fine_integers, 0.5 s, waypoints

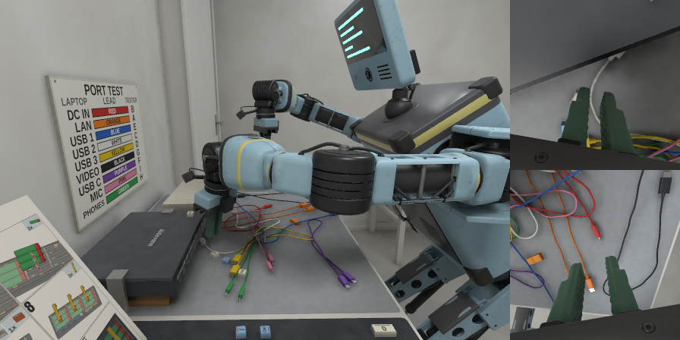R 511 -181 207, 3 2 -100, 35 -94 0, 23. L 655 122 61, 18 -11 -98, -54 -84 0, 13. Base. Camera 524 805 398, 2 -97 -25, -100 -2 -3
51050,-18108,20662,-30819,-5569,-518,2297,65521,12250,6058,29457,-8662,3158,1273,0,0,0

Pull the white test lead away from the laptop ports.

51042,-18109,20672,-30816,-5571,-519,2297,65860,12123,6029,28942,-10181,3016,1273,5,1,2
